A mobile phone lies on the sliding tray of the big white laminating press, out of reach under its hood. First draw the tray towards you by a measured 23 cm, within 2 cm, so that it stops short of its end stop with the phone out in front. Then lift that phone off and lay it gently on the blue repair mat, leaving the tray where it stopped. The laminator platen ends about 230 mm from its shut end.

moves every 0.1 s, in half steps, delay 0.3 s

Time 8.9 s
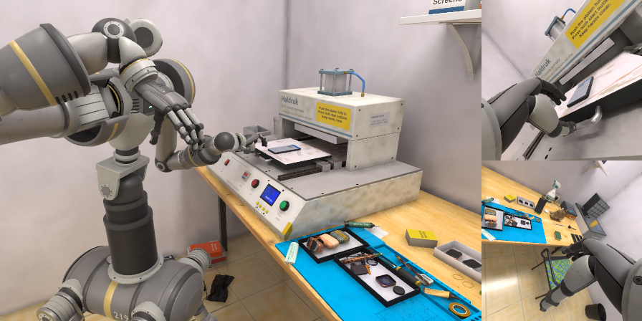C520 R469543387500600500595500468081t513490603i518589604m503590605r489590602l476588586e385529353 L513601556540579546455561435048t513491604i520430605m505430605r492466555l482467550e418614551

L529488515479468502500i500493500
L527488515479468502500i500496500
L527486515480466504500i500498500
L527486515480468504500
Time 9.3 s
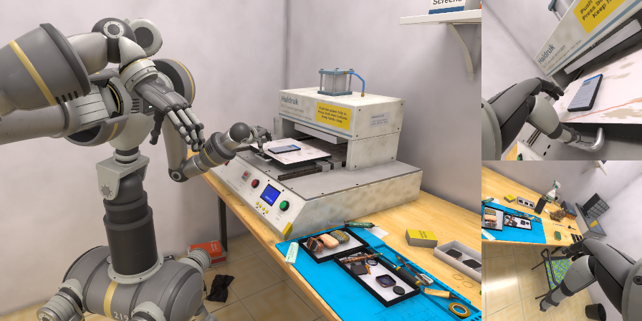C520 R469543387500600500595500468081t513490603i518589604m503590605r489590602l476588586e385529353 L518599559527587541471548417075t513505604i520418605m505417605r492466555l482467550e436618538

L527488515480468504500
L527488515480468504500
L526490516480468502500
L526492516480468502500e574470456
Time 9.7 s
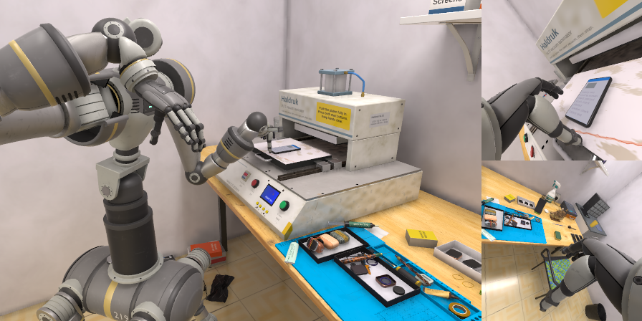C520 R469543387500600500595500468081t513490603i518589604m503590605r489590602l476588586e385529353 L523596562516593533491534406077t513506604i520416605m505416605r492466555l482467550e454616529

L526494516480468504500e574462437
L527500515480468504500e571454432
L527504515480468502500e566452449
L526510516480468502500e562454469
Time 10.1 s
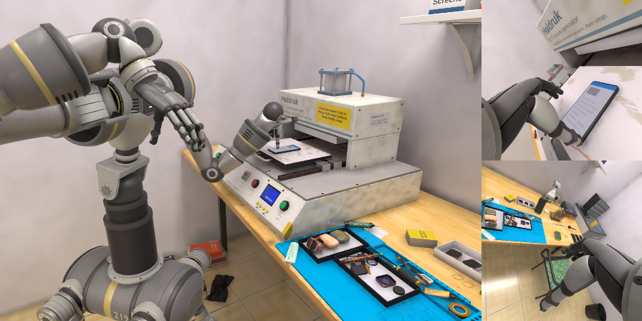C520 R469543387500600500595500468081t513490603i518589604m503590605r489590602l476588586e385529353 L529595565507598521513520403077t513506604i520416605m505416605r492466555l482467550e470609520

L526512516480470502500e556456488
L523514513484474504500e544464494
L515512511489480503500e531472495
L508508507494490500500e518484495
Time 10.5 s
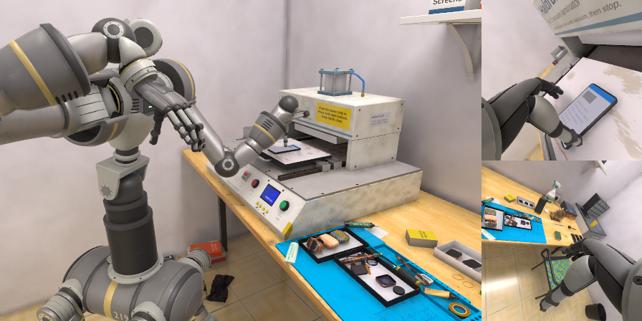C520 R469543386500600500595500468081t513490603i518589604m503590605r489590602l476588586e385529353 L534597567501600507535506407077t513506604i520416605m505416605r492466555l482467550e483599513

hold
L500500500500500500500
hold
L500500500
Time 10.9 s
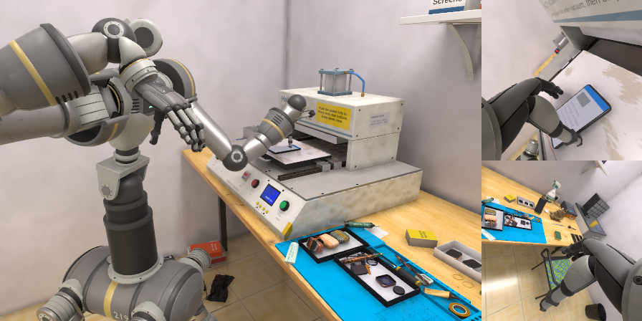C520 R469543386500600500595500468081t513490603i518589604m503590605r489590602l476588586e385530353 L536598569500600501544501410077t513506604i520416605m505416605r492466555l482467550e488595512

L500504500
L499508502
L499510504
L498510506
L499512504
L499512502
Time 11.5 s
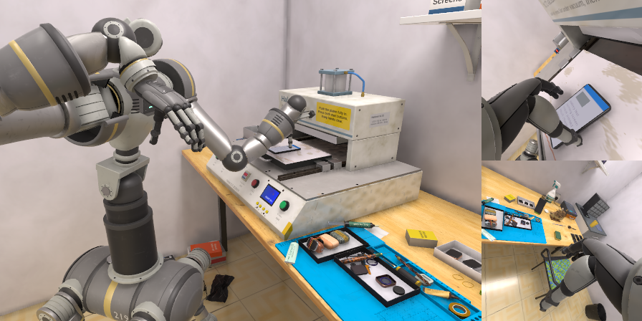C520 R469543386500600500595500468081t513490603i518589604m503590605r489590602l476588586e385530353 L536599569500600501544501410077t513506604i520416605m505416605r492466555l482467550e487596512

L498510499
L498508499
L500508500
L502508501
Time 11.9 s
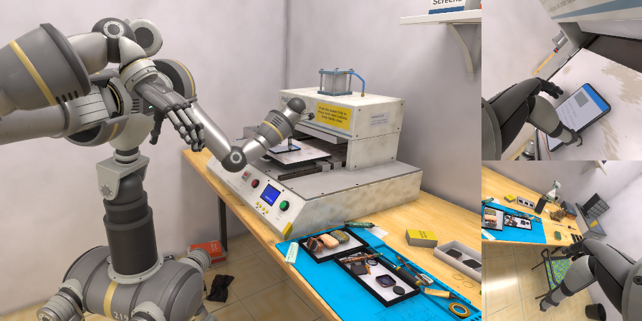C520 R469543387500600500595500468081t513490603i518589604m503590605r489590602l476588586e385530353 L536602570500600501544501410077t513506604i520416605m505416605r492466555l482467550e486597512

L500506500
L500506500
L500506500
L500508500
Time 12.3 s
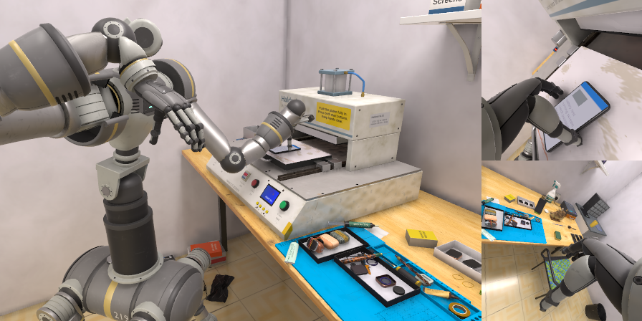C520 R469543387500600500595500468081t513490603i518589604m503590605r489590602l476588586e385530353 L536604570500600501544501410077t513506604i520416605m505416605r492466555l482467550e486597512

L500508500
L500510500
L500500500
hold
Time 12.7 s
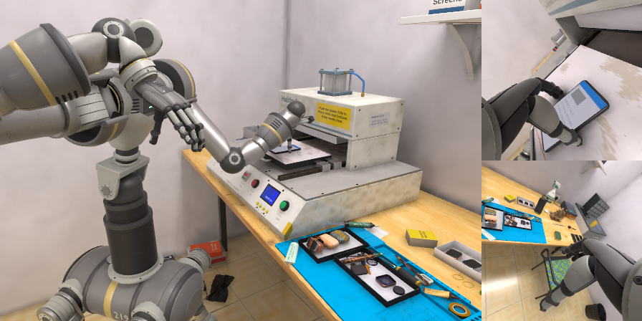C520 R469543386500600500595500468081t513490603i518589604m503590605r489590602l476588586e385529353 L536604570500600501544501410077t513506604i520416605m505416605r492466555l482467550e485597512

hold
hold
hold
hold
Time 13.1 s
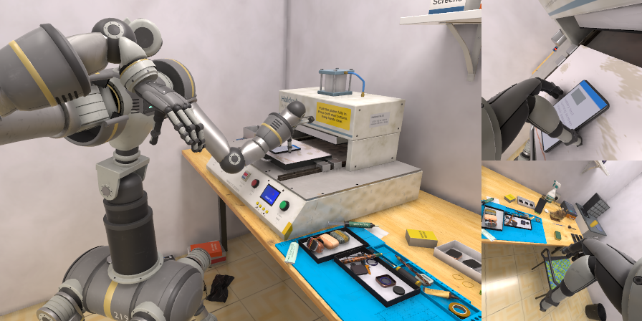C520 R469543387500600500595500468081t513490603i518589604m503590605r489590602l476588586e385530353 L536604570499600501544502410078t513506604i520416605m505416605r492466555l482467550e485597512

Lt500495500i500504500m500504500
Lt500494500i500505500m500505500
Lt500494500i500505500
Lt500499500i500505500m500506500
Li500505500
Li500505500m500506500
Li500501500m500505500
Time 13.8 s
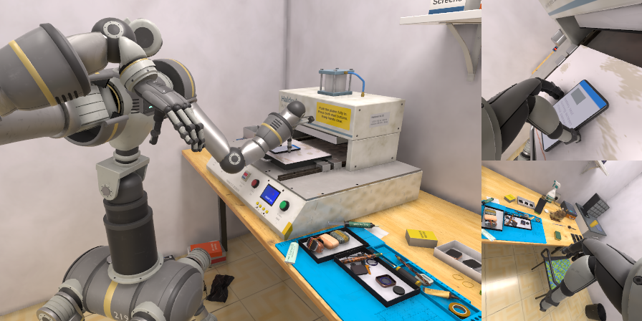C520 R469543386500600500595500468081t513490603i518589604m503590605r489590602l476588586e385530353 L536604570500600501544501410068t513501604i520421605m505419605r492466555l482467550e485597512

Li500499500m500505500
Lm500505500
Lm500505500
hold
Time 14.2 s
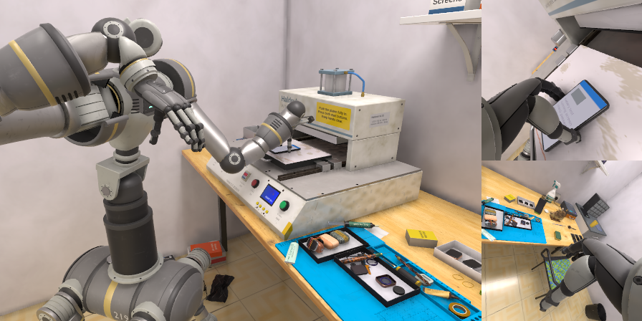C520 R469543386500600500595500468081t513490603i518589604m503590605r489590602l476588586e385530353 L536604570500600501544501410065t513502604i520424605m505424605r492466555l482467550e485597512

Lt500491501i500504500m500503500l500500499
Lt500478500i499510500m500509499r500500498l500500498
Lt501466497i499516500m500515498
L500498500t502464495i499517499m499517497r500500497l501500498
L500492500t502464495i499517499m499518497l501500498
L500480500r500500498
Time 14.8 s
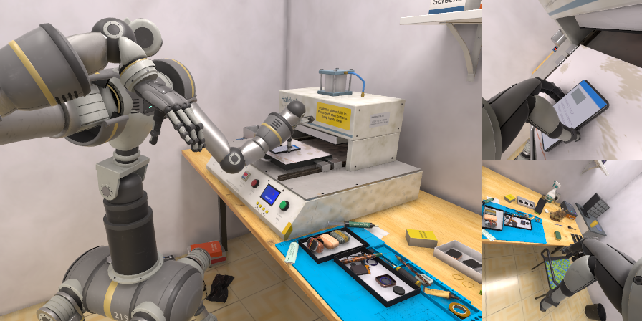C520 R469543386500600500595500468081t513490603i518589604m503590605r489590602l476588586e385530353 L536604570500600501544501410061t513499604i520426605m505426605r492466554l482467549e485597512

L500466500r500500498l500500498
L500456500r500500498l500500498
L500450500e523476494
L500454500r500500498l500500498e522474490
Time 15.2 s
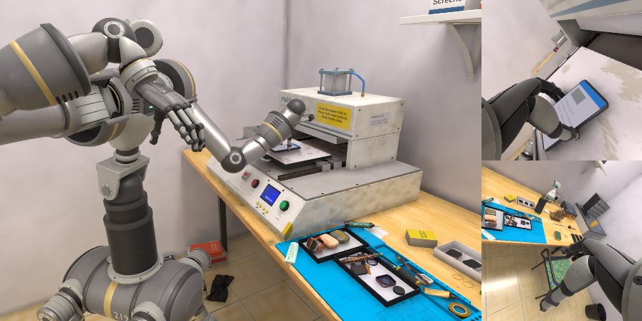C520 R469543387500600500595500468081t513490603i518589604m503590605r489590602l476588586e385530353 L536601570500600501544501410060t513499605i520426606m505426605r492466551l483467547e487596512

L500464500e518478489
L499478502e511486491
L500490500r499499499l500499499
hold
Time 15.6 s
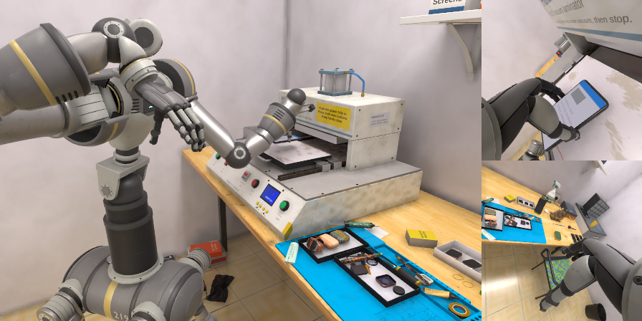C520 R469543386500600500595500468081t513490603i518589604m503590605r489590602l476588586e385529353 L536591570500600501544501410060t513499605i520426606m505426605r492466549l482467544e491591511

hold
hold
L503502478500506500500r500499499l500499499e490510497
L504504451500514500500e481518488
L506506425500522500500e471518466
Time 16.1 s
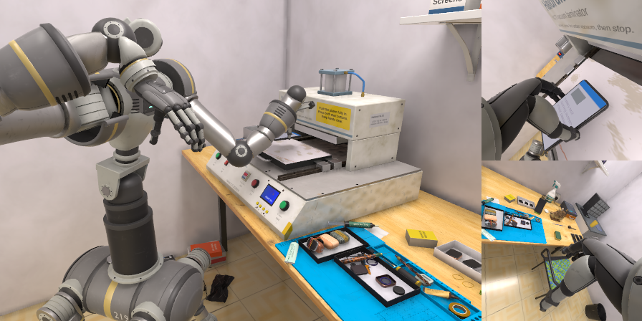C520 R469543387500600500595500468081t513490603i518589604m503590605r489590602l476588586e385529353 L536590570500600501544501410060t513499605i520426606m505426605r491466548l482466544e492590510

L508504406500528500500e467514452
L509506396500530500500e464512447
L509506394500532500500e463510449
L511508395498532499500e462506453
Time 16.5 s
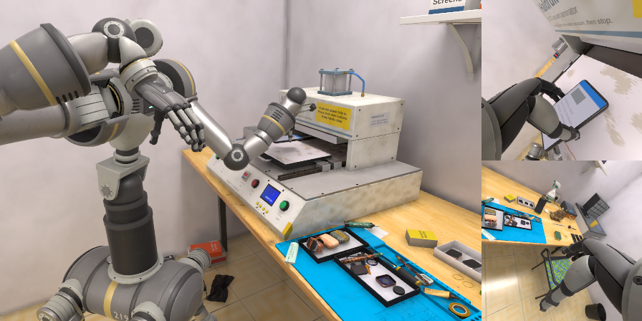C520 R469543387500600500595500468081t513490603i518589604m503590605r489590602l476588586e385530353 L537591558500600501533501406060t513499605i520426606m505426605r492465547l482465543e486594504

L509506394498530499500e465504458
L509506394500530500500e467504463
L510508392499532502500e468504467
L512508393500532500500e471502470
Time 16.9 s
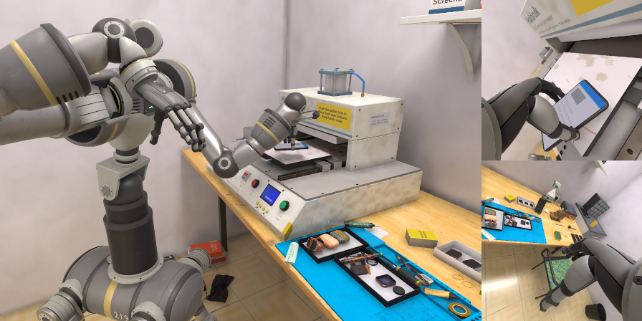C520 R469543387500600500595500468081t513490603i518589604m503590605r489590602l476588586e385529353 L539593536500600501510501401060t513499605i520426606m505426605r492465547l482465543e478596494

L509506394500532500500e477500474
L509506394500532500500e479498479
L509506394498530499500e485496481
L509506394498530499500e490496484
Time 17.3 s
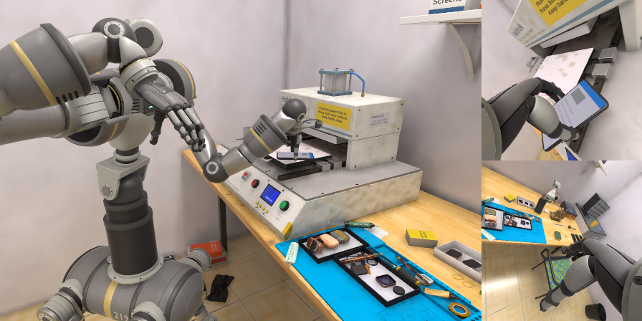C520 R469543387500600500595500468081t513490603i518589604m503590605r489590602l476588586e385530353 L541595513500600501487501401060t513499605i520426606m505426605r492465547l482465543e472596487

L509508394500532500500e497494489
L512508393500532500500e502492492
L511508395498532499500e508490494
L509510394498530499500e515488498
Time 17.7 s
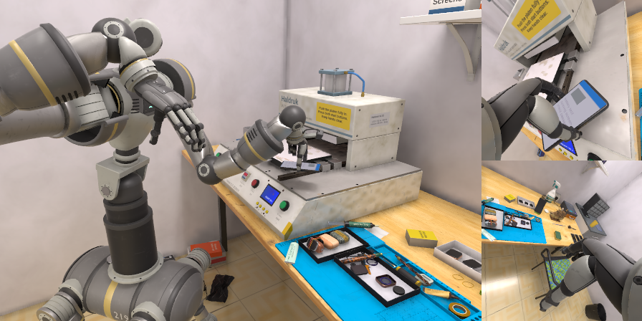C520 R469543386500600500595500468081t513490603i518589604m503590605r489590602l476588586e385529353 L543596490500600501465501406060t513499605i520426606m505426605r492465547l482465543e470595484

L509512394500530500500e522486503
L511516397500532500500e529484502
L511520397498532499500e531478501
L511526397498530501500e534472500
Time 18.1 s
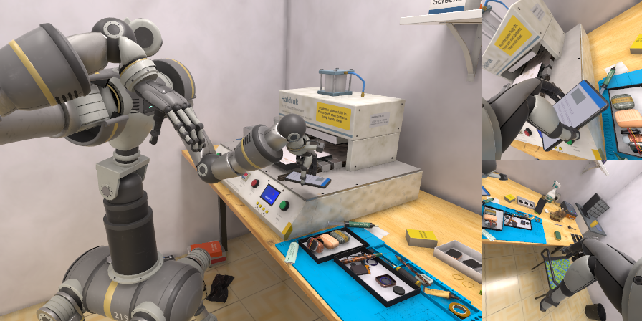C520 R469543386500600500595500468081t513490603i518589604m503590605r489590602l476588586e385529353 L546598467501600501444501417060t513499605i520426606m505426605r492465547l482465543e473593483

L510526399498530501500e535464494
L510530399498530499500e535458490
L510530399498530499500e531448480
L509528402498530499500e528438471
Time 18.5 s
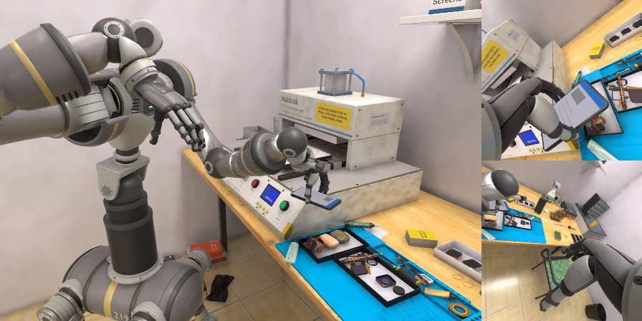C520 R469543387500600500595500468081t513490603i518589604m503590605r489590602l476588586e385529353 L547603447501600501429501430060t513499605i520426606m505426605r492465547l482465543e478589483

L510524407498528499500e522432463
L510520426498522499500e512436462
L506514447498516499500e504446466
L504504472e500468481
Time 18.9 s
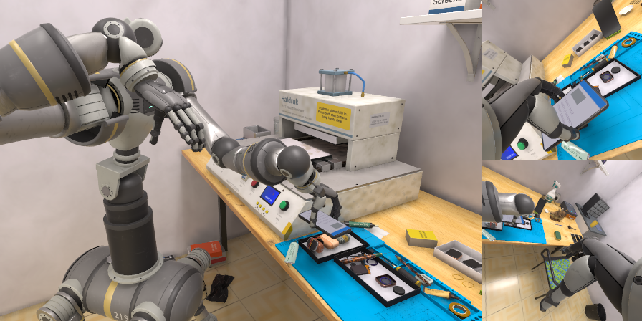C520 R469543386500600500595500468081t513490603i518589604m503590605r489590602l476588586e385529353 L549609426501600501415501447060t513499605i520426606m505426605r492465547l482465543e484578479

hold
hold
hold
R500500500 L498500499
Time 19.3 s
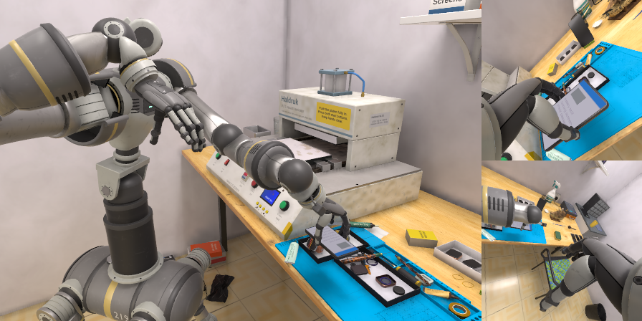C520 R469543387500600500595500468081t513490603i518589604m503590605r489590602l476588586e385529353 L550613415501600500409501457060t513499605i520426606m505426605r492465547l482465543e486567472

R502514499e507516498 L498516499499500502500e501522498
R507534498501500502500e514538494 L498538499501500504500e504560499
R507554496e517552493 L501560498e508592500
R507556498501500502500e509552492 L504562499e506602500
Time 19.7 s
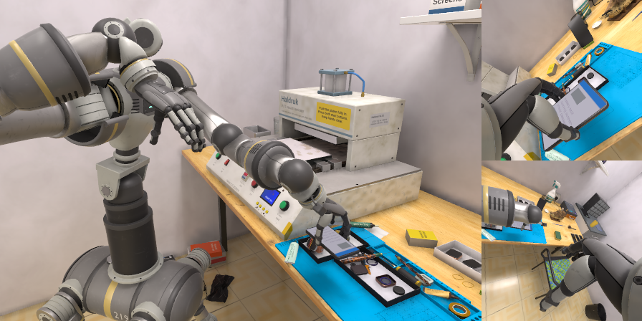C520 R469543386500600500595500468081t513490603i518589604m503590605r489590602l476588586e385531353 L550613414501600500409501458060t513499605i520426606m505426605r492465547l482465543e485568472

R500550500e501542496 L500550500500500500500t500465495i498518499m500518497r500499500e502594499
R498540501e496534499 L498536499e501586496
R507548498501500504500e507534496 L498530499e500584492
R516556495501500509500e523540492 L502522501501500498500e499582489
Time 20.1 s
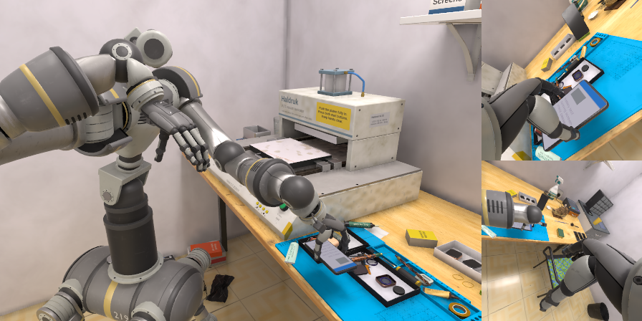C520 R470555386498600501595502468081t513490603i518589604m503590605r489590602l476588586e387541352 L551626415499600501410499457060t513499605i520426606m505426605r492465547l482465543e487588472

R514540496502500507500e523534492 L502502499499500496500e500560492
L501488498e501524496
L498484499t503465495i499518498
hold
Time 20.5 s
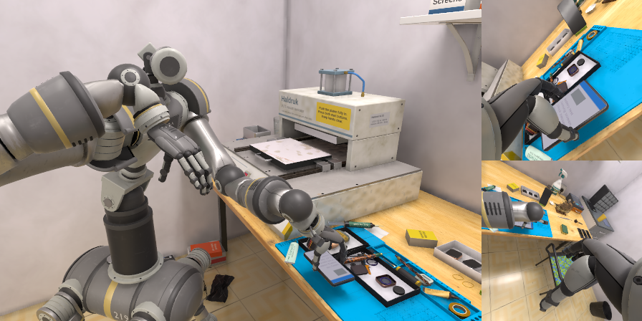C520 R472566385494600502594506468081t513490603i518589604m503590605r489590602l476588586e391548350 L551632415499600500409499458060t511498605i519426606m505426605r492464547l482465543e487605470

hold
L502510499
R500500500 L506516495e508496502
L510530488e518488503
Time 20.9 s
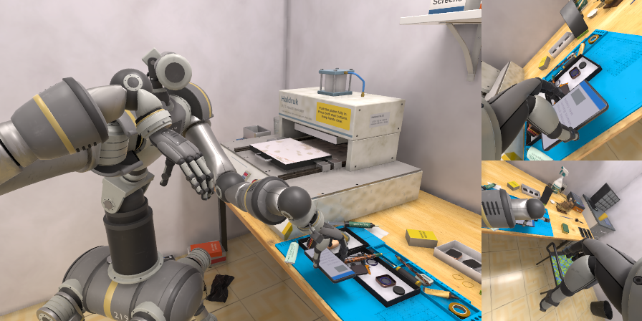C520 R472566385494600502594506468081t513490603i518589604m503590605r489590602l476588586e390549351 L550630414501600500409501458060t511499605i519426605m505426605r492464547l482465543e487605470

L517546486e524482503
L519550487502500501500e525478499
L513542491e521480500
L506532495t504465495e514488502
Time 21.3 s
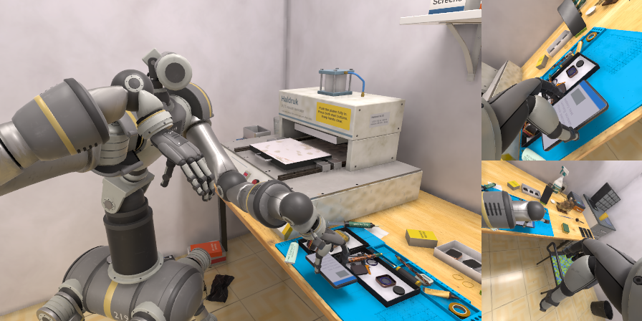C520 R472566385494600502594506468081t513490603i518589604m503590605r489590602l476588586e391549350 L552635413501600500409501458060t511499605i519426605m505426605r492464547l482465543e490602470

L502518499e508494502
hold
hold
hold
